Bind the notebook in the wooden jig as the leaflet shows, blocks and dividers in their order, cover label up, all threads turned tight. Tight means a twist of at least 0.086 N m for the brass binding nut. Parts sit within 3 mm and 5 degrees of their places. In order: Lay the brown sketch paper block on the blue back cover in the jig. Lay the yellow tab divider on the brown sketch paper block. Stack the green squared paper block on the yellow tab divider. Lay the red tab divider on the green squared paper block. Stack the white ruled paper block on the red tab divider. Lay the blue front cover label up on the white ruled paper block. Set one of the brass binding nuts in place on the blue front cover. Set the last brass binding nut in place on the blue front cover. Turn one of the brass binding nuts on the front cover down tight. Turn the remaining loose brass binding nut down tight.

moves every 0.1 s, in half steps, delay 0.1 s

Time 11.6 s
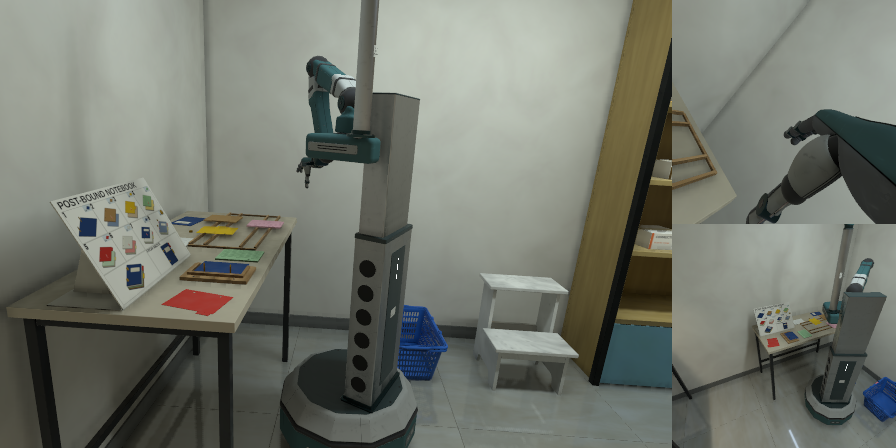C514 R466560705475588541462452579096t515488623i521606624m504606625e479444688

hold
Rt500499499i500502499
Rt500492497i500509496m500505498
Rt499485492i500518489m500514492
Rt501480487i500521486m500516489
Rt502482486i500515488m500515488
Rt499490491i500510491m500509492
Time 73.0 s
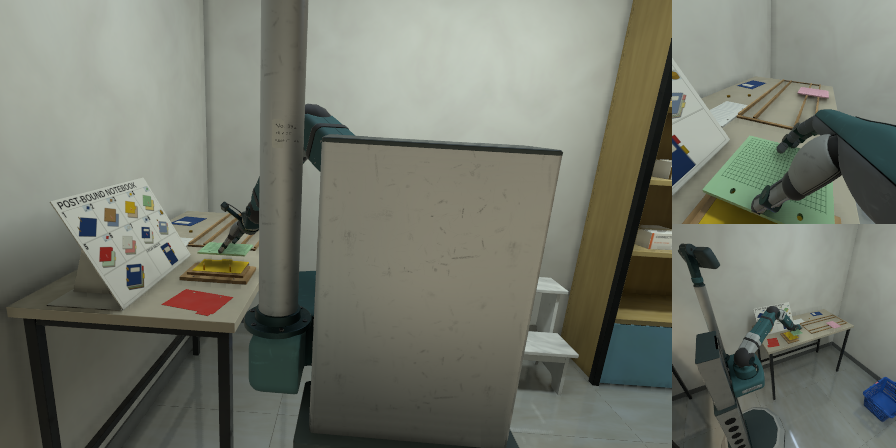C514 R418596556439578511508493599070t516501626i521574625m504599626e486501466

hold
hold
R499502486
R498504473499500502500
R497506458498498503500
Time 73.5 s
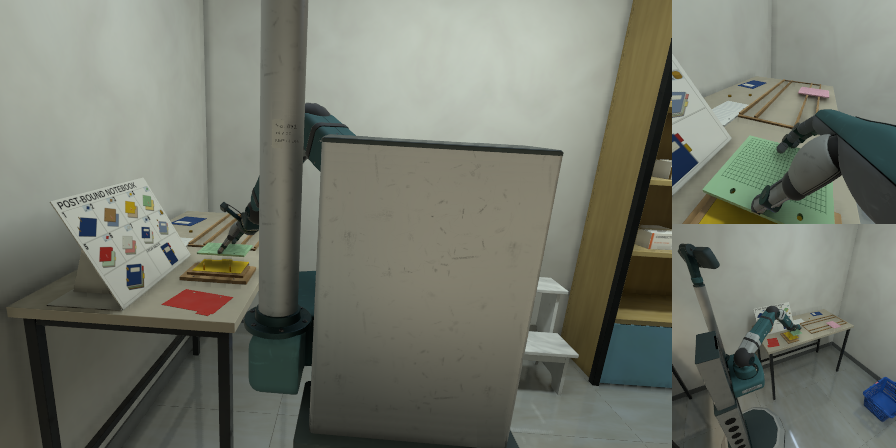C514 R418596553438578510508493599070t516501626i521574625m504599626e486500465

R498510452498498503500
R499510462
R499510478499500502500
R498508492
R498506496
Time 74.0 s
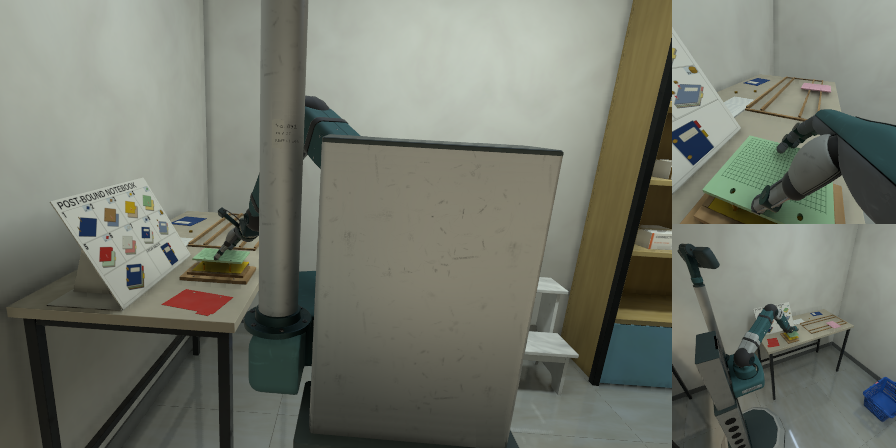C514 R418599546437577509507494600070t516501626i521574625m504599626e485497463

R498502499
R500500500500500500500
R500500500
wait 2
R500500500
R500502500
R500504500
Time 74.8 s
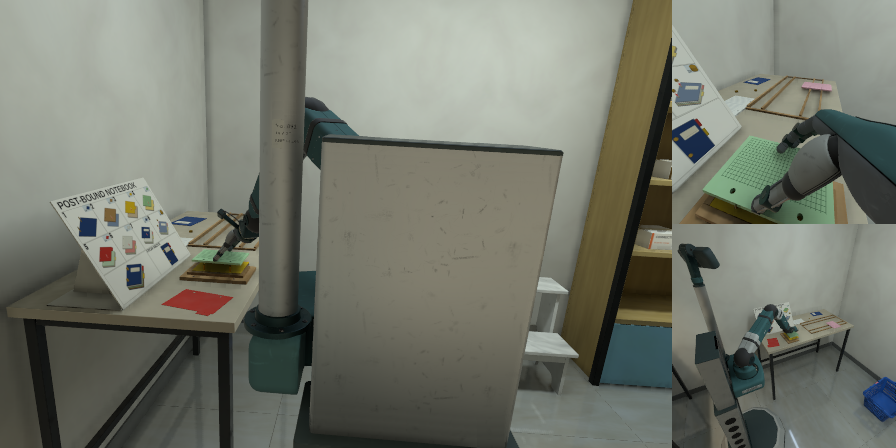C514 R417599546437577509507495600070t516501626i521574625m504599626e485498463

R500506500
R501506498
R501504498
R502504501
R502506501
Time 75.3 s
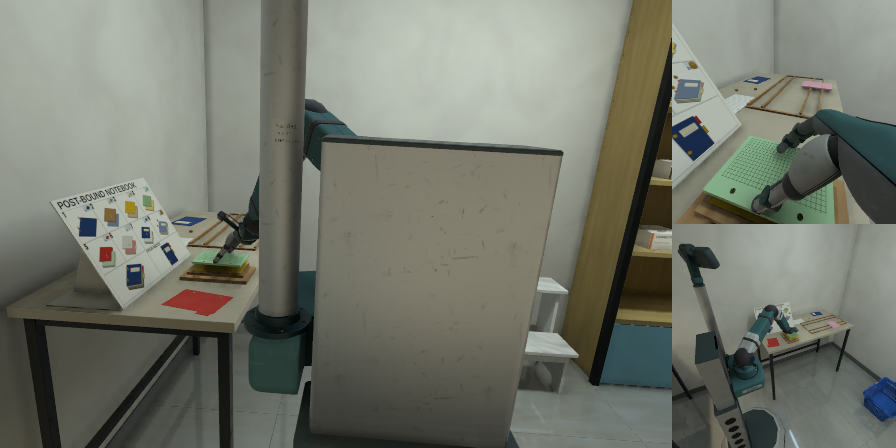C514 R417601545437577509507495600070t516501626i521574625m504599626e485499463

R500506500
R500504500
R500504500
R500504500
R500504500
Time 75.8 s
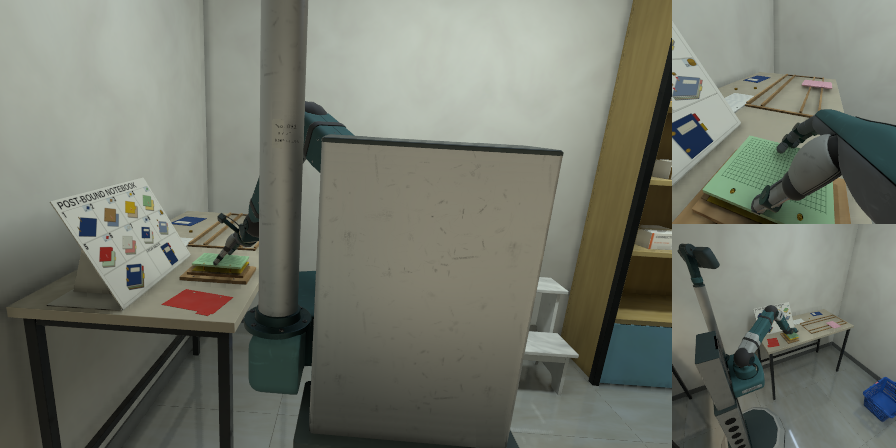C514 R417602546437577509507495600070t516501626i521574625m504599626e485500464

hold
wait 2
R500502500
R500504500
R501510498
R501512498
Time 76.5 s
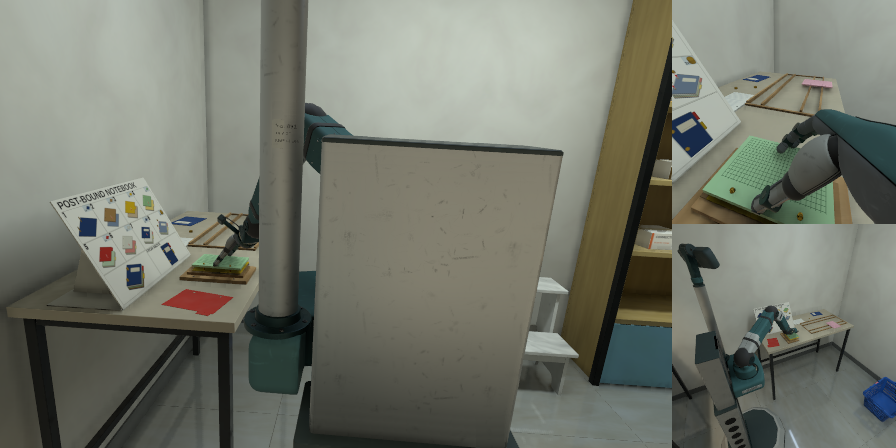C514 R417604546437577509507495600070t516501626i521574625m504599626e484501464

R500512500
R499506502
R500504500
hold
R503500499
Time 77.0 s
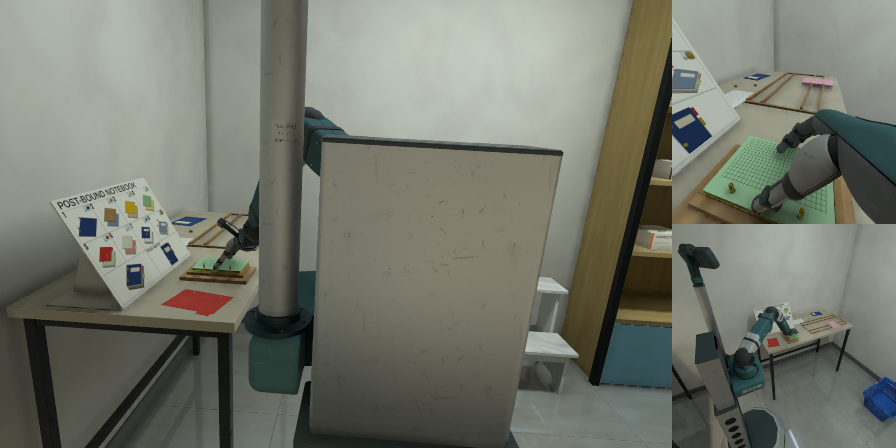C514 R417606546437577509507494600070t516501626i521574625m504599626e484502465

hold
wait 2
Rt499505501i500503501m500494500
Rt499498499i500514502m500499500
Rt499489498i500526501m500506500
Rt500486496i500527498m500508499
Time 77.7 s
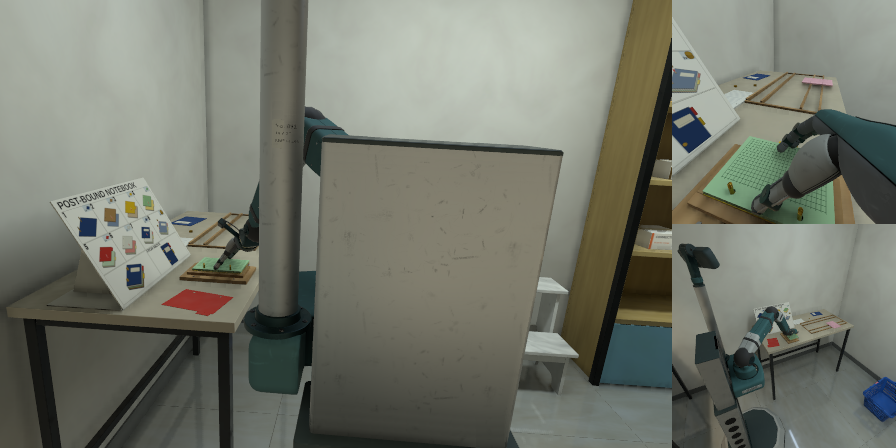C514 R417606546437577509507494600075t516500626i521582627m504599626e484502465

Rt500487496m500509499
Rt500494498i500508497
Rt500498499m500501500
hold
hold
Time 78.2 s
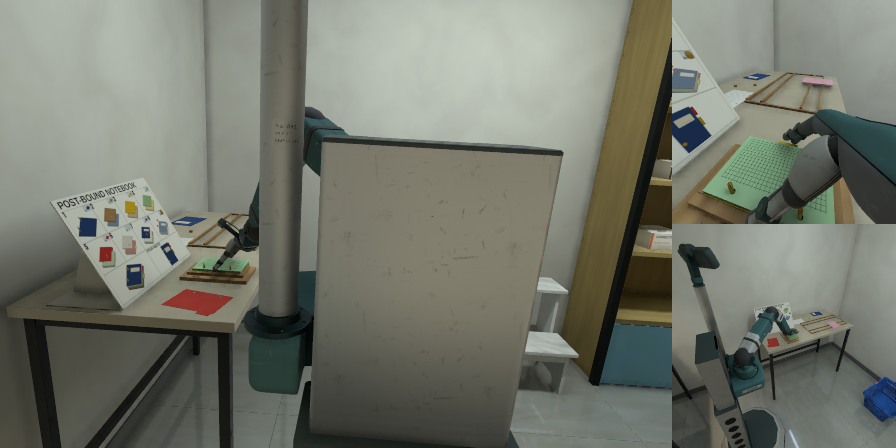C514 R417606545437577509507495600096t515487622i521602625m504608625e484502465

R500496500
R500490500
R500486500
R502480501
R508476502501500498500
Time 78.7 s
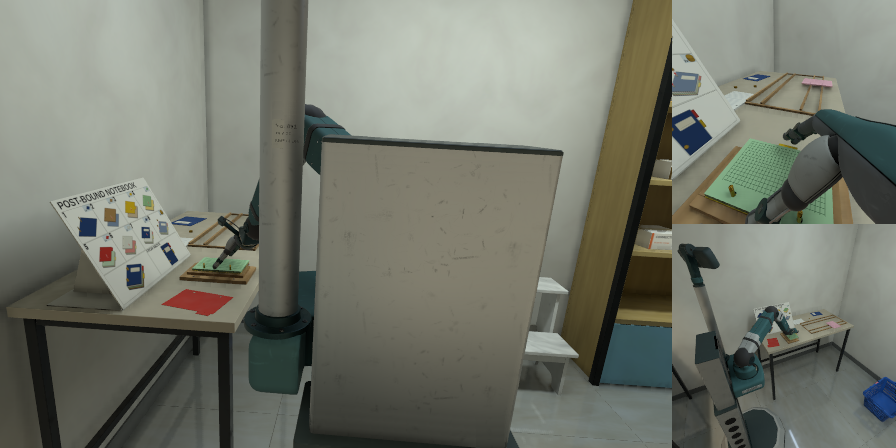C514 R417603546437577509507495600096t515487622i521602625m504607625e484500464

R523476509500500493500
R541480518498500487500
R567484529498500480500
R592492537497498475500
R609494540495496469500
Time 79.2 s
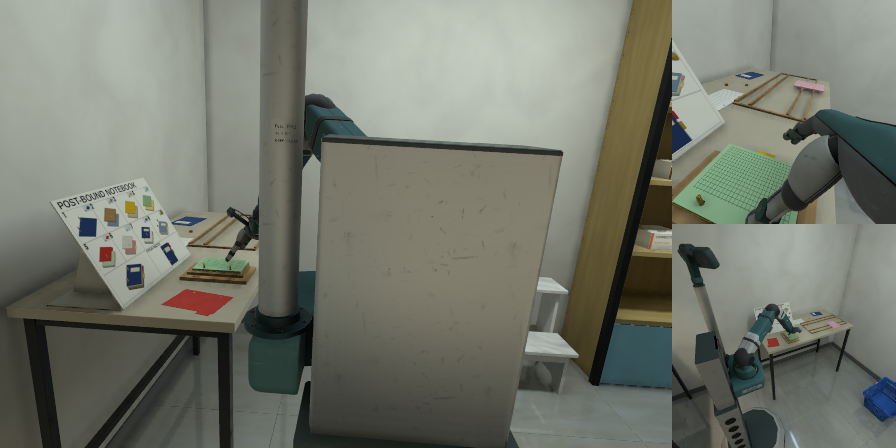C514 R431599551448585508506495600096t516487622i521602625m504607625e491495465

R617498538494496468500
R623498537491494469500
R627500533489494468500
R628498528488492469500
R628498524487492471500
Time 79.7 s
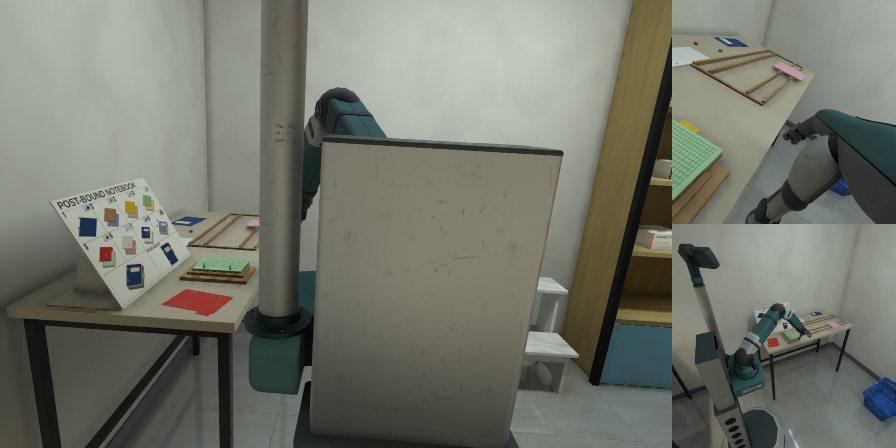C514 R463599559473596498500502600096t516487622i521602625m504607625e504491468

R629500519484490472500
R630500513483490474500
R631500507482488475500
R632500503481488477500
R632502498479486480500
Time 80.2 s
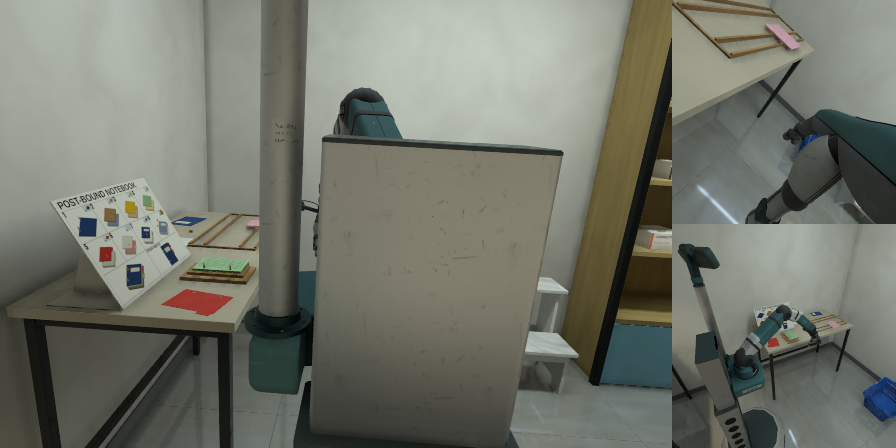C514 R497599561496598482492517598096t516487622i521602625m504607625e516491472

R631502493478486482500
R629502484477484484500
R630502478476484485500
R629502473477482488500
R626504469475482492500
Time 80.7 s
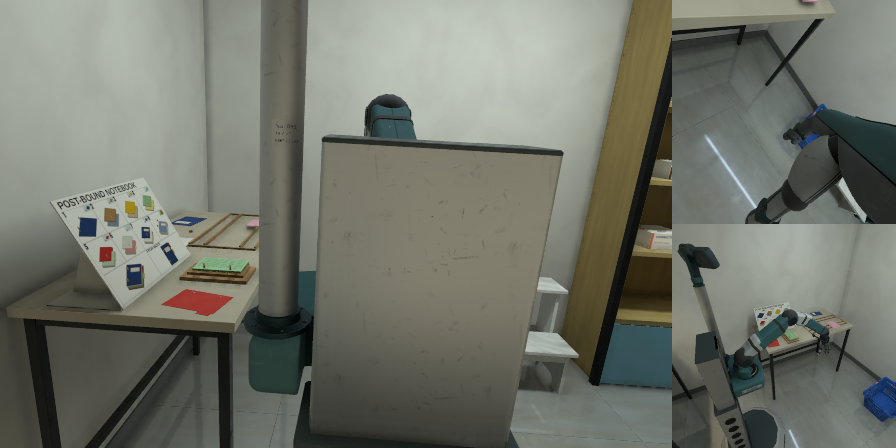C514 R530600556514592464483538591096t516487622i521602625m504607625e530494474

R623502462474482493500
R622504457474482496500
R619504450475480499500
R618504445476480502500
R614502438474480505500
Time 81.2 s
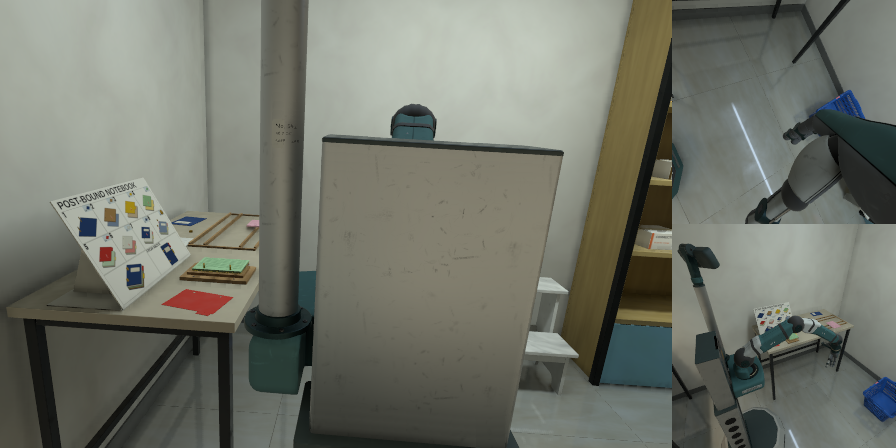C514 R562600544524582448470558576096t516487622i521602625m504607625e545498475

R610504434474480508500
R606502429475480511500
R602502424477480514500
R597502416478480517500
R592502413479480520500
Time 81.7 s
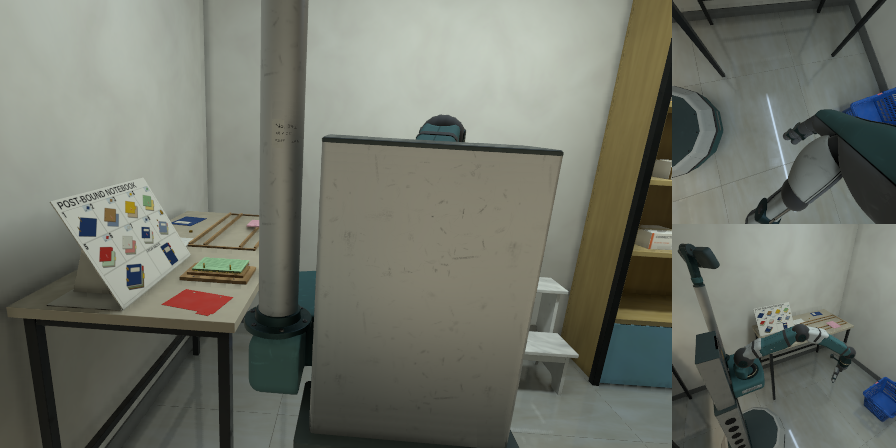C514 R590601524527572436451567555096t516487622i521603625m504607625e561503472

R585504409479480523500
R580504406482480526500
R576502401485482528500
R570502395486482531500
R565502392488484535500
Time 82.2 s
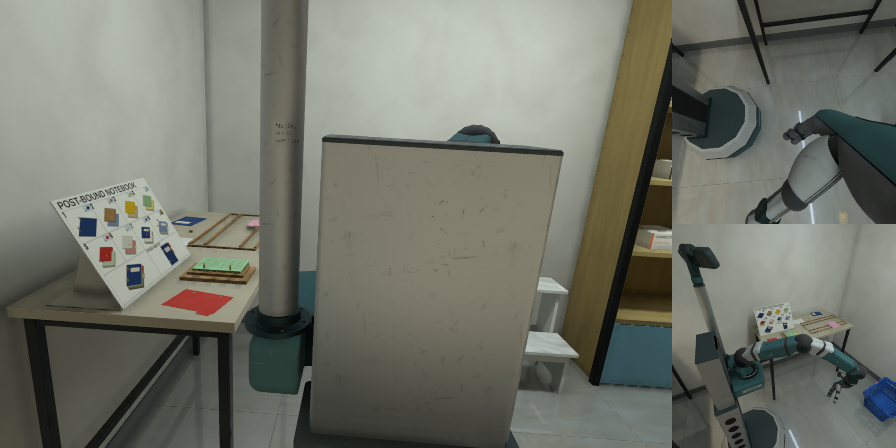C514 R612601498522568430427559535096t516487622i521603625m504607625e577507464

R558502388492484537500
R552502387495486539500
R545500383498486541500
R540500379504488544500
R533500375507490546500
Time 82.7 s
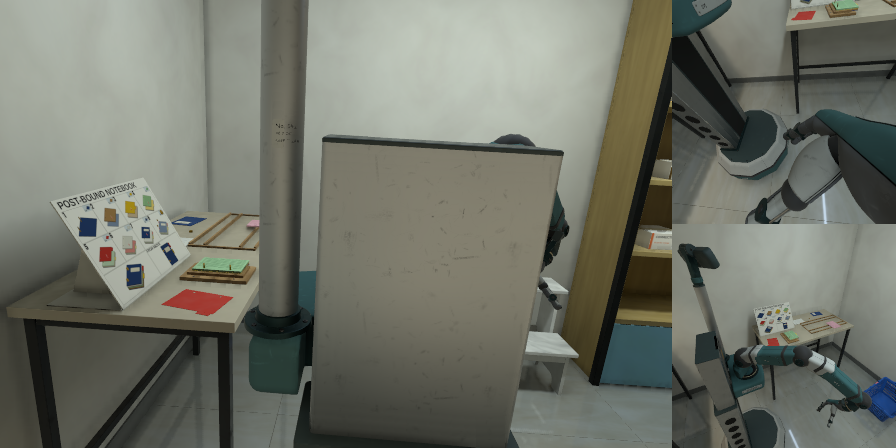C514 R625601467505572431407529523096t515487622i521603625m504607625e592511451

R527502383508494545500
R518502396510496541500
R511502420511498532500
R504500447508500521500
R501500471504500512500
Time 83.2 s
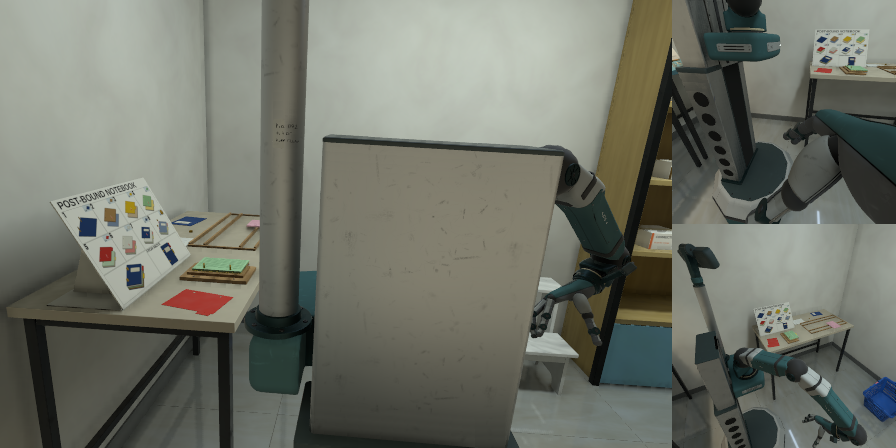C514 R629602442483577438402495521096t516487622i521603625m504607625e602514438

R499500490
hold
hold
hold
hold
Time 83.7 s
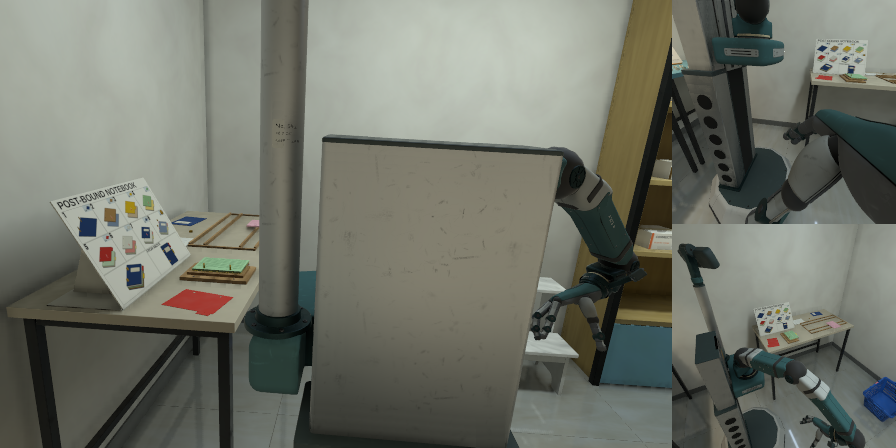C514 R629602441481577439402493521096t515487622i521603625m504607625e602515437

B500500502
B500500507
B500500515
B500500523
B500500530
B500500537
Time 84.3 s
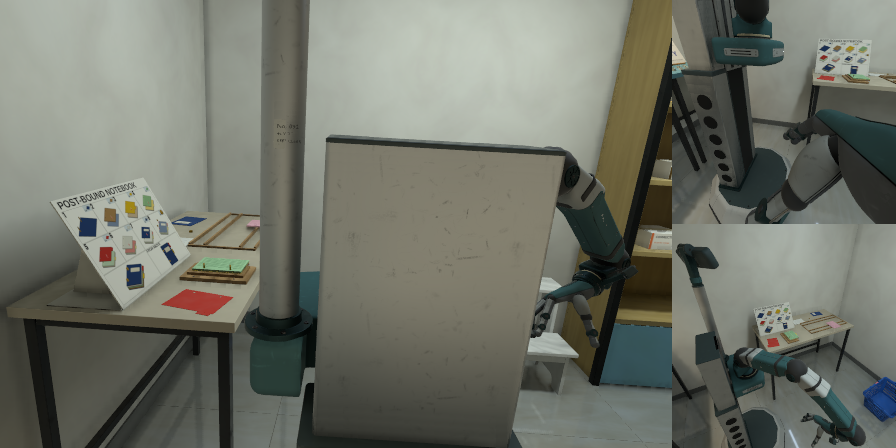C514 R627602445484577438402493516096t515487622i521603625m504607625e599515441

B500500544
R499500502 B500500550
B500500557
B500500563
B500500568
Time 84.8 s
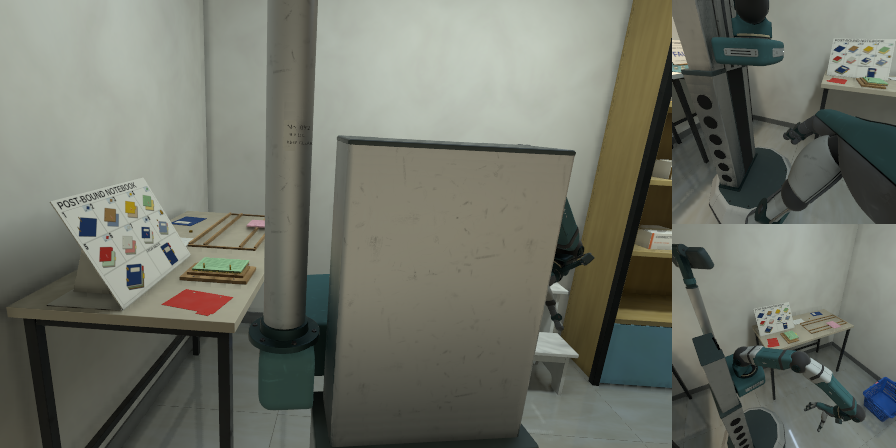C514 R614602462496577436400493499096t515487622i521603625m504607625e587515454

B500500572
B500500576
R498500501 B500500580
B500500583
B500500585
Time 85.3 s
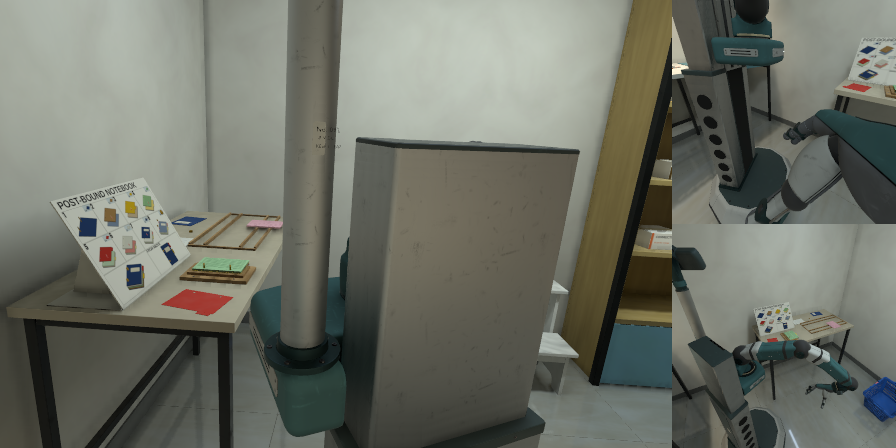C514 R591602483513577437404493472096t515487622i521603625m504607625e566515468

B500500587
B500500588
B500500589
B500500588
B500500587
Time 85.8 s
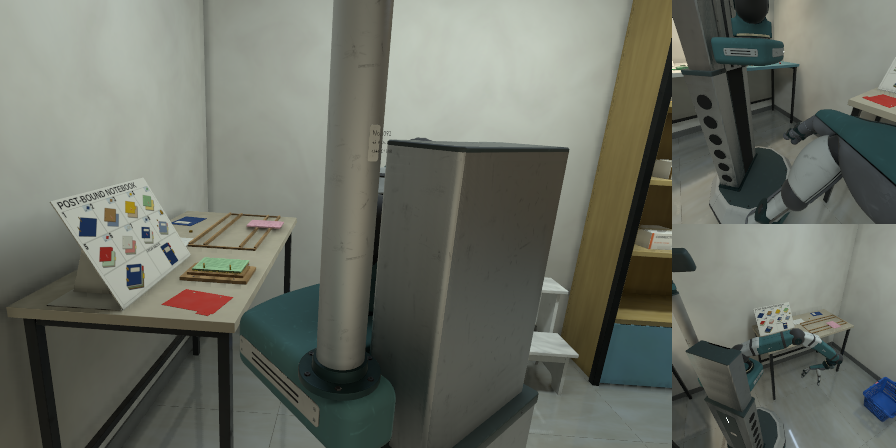C514 R557602498532576444418493443096t515487622i521603625m504607625e538515476

B500500585
B500500583
B500500580
B500500577
B500500573
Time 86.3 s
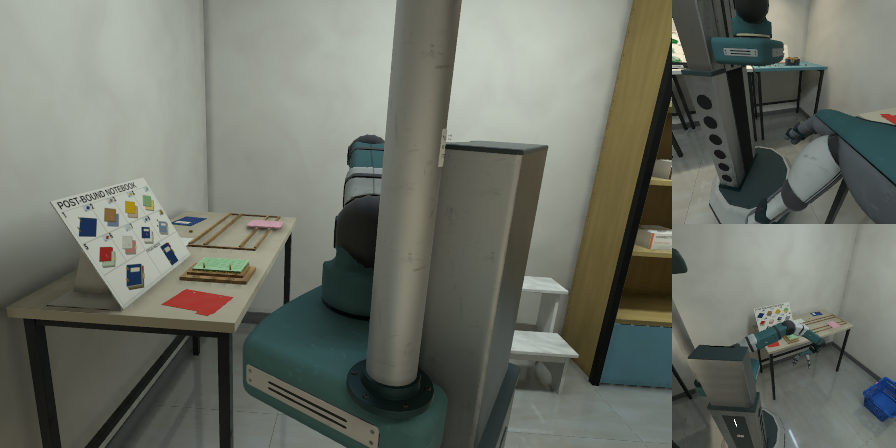C514 R522602501547576456438493422096t515487622i521603625m504607625e511515475

B500500568
B500500563
R502498500 B500500557
B500500551
B500500544
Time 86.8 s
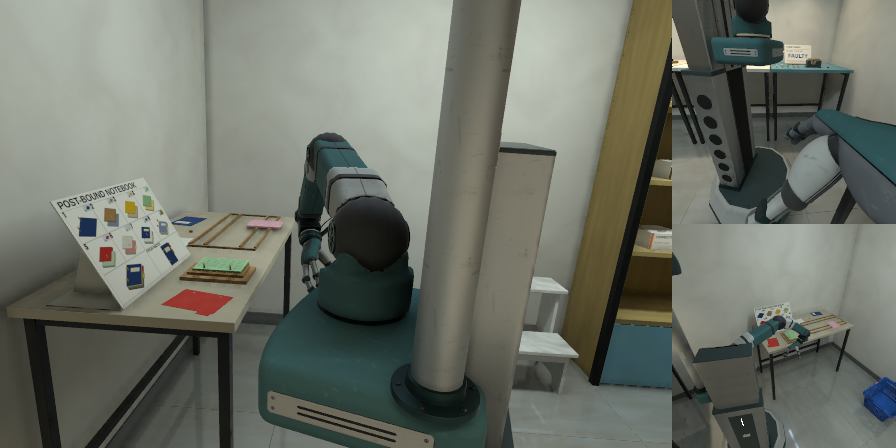C514 R496602497556577468458493410096t515487622i521604625m504607625e492515469

B500500538
B500500531
R502500501 B500500523
B500500515
B500500508
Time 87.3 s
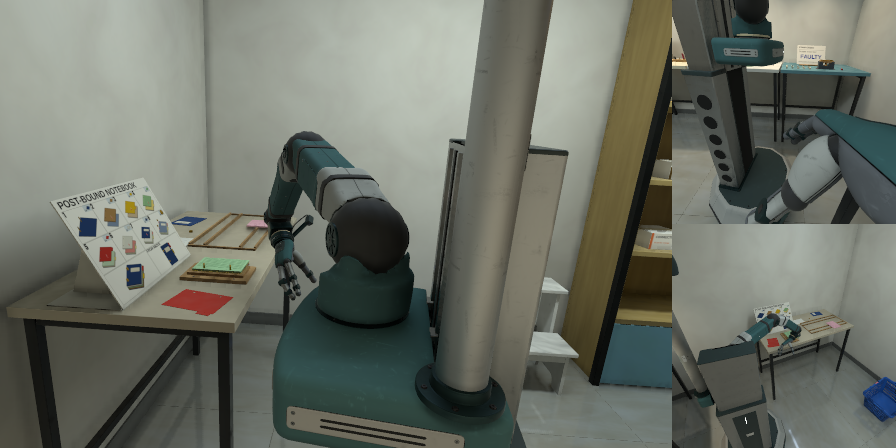C514 R483602493559577475469493405096t515487622i521604625m504607625e484515465

R502500501 B504500503
B514500500
B528500500
B542500500
B552500501
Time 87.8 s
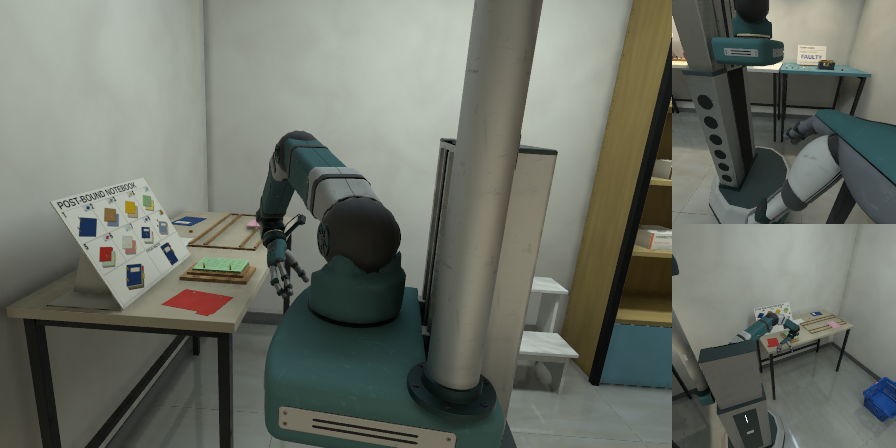C514 R475602494559577475469493405096t516487622i521604625m504607625e473515466

B560500501
B563500501
B564500501
B560500501
B554500501
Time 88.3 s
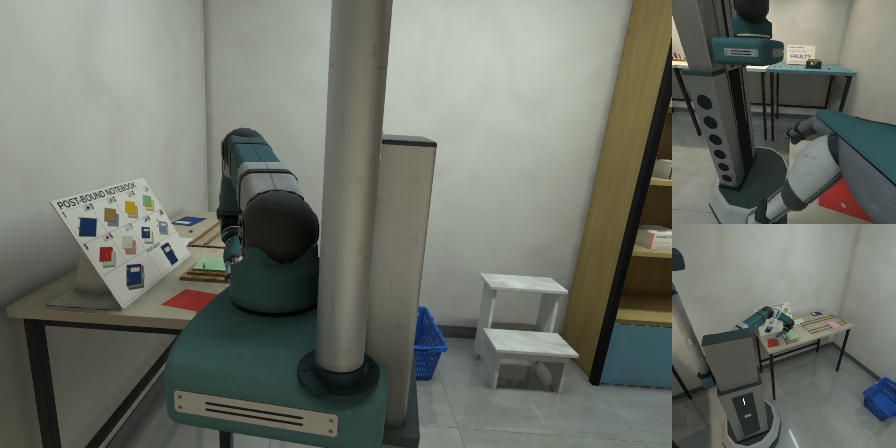C514 R444602498559577476470493405096t515487622i521604625m504607625e442515471

B543500501
B531500501
B516500500
B505500506
B500500520
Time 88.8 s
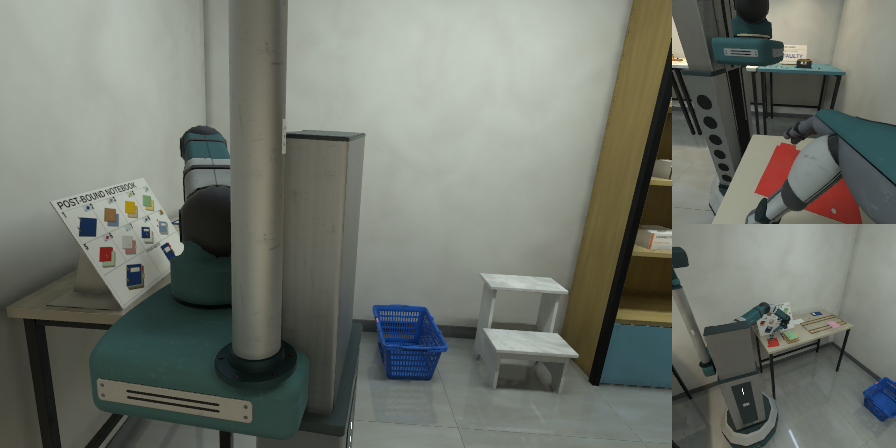C514 R426602501560576476470493405096t515487622i521604625m504607625e427515473

R501500498 B499500535
B500500540
B500500531
hold
R502500501
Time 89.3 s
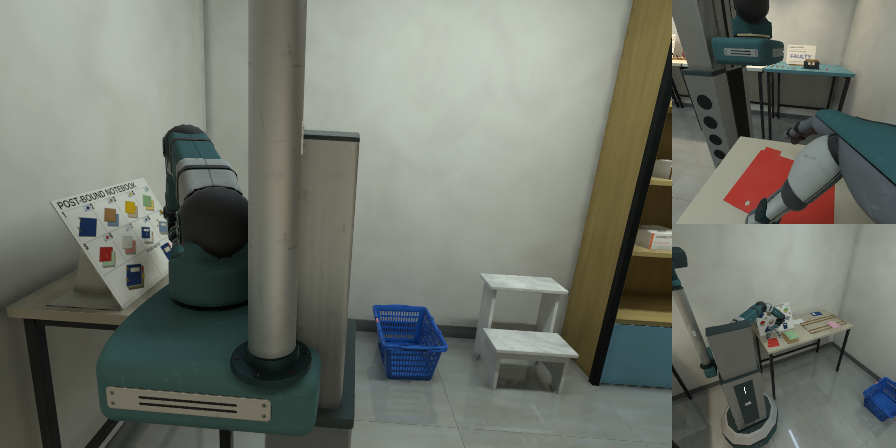C514 R416602495562577482480493402096t515487622i521605625m504607625e420515468

hold
hold
hold
hold
hold
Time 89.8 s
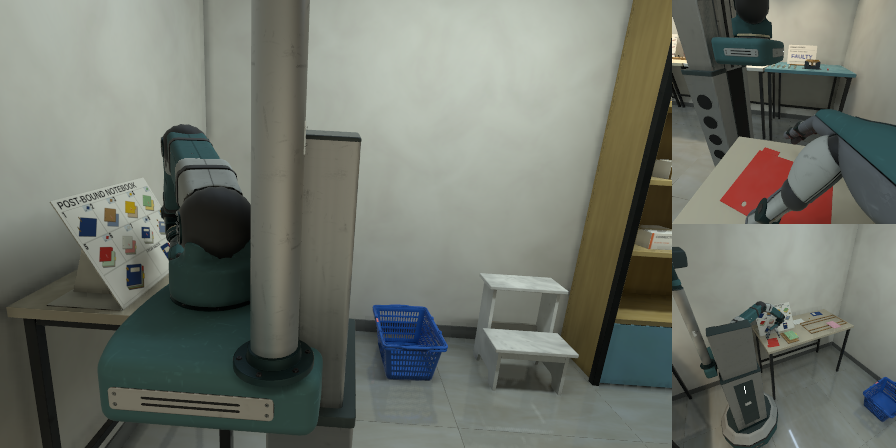C514 R416602495562577482480493402096t515487622i521605625m504607625e420515468

R497508498t500497499i500506497m500504498
R492520497t500497498
R490532496499498497500i500506497
R489538495i500506497
R490536496499498497500
R494532499
